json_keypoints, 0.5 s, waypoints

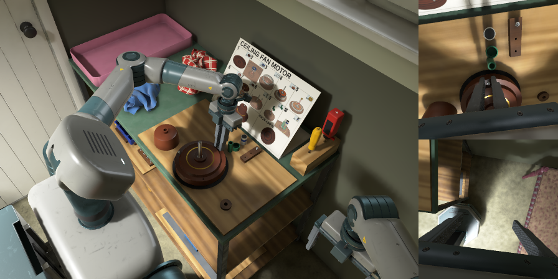R 448 -336 245, 0 0 -100, 0 -100 0, 128. L 569 234 63, -19 -6 -98, 0 -100 6, 16. Base. Camera 28 -390 1075, 40 51 -76, 79 -62 0
{"right": {"points": [447.6, -336.6, 364.8, 447.7, -262.4, 245.0, 447.4, -410.4, 244.7]}, "left": {"points": [591.7, 240.7, 180.6, 569.2, 216.0, 64.0, 569.0, 251.8, 61.9]}, "base": [0.0, 0.0, 0.000]}

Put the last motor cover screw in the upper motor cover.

{"right": {"points": [447.3, -336.3, 365.0, 447.5, -262.2, 245.1, 447.3, -410.2, 244.9]}, "left": {"points": [631.5, 200.7, 209.5, 622.1, 176.3, 90.8, 617.0, 215.8, 89.7]}}
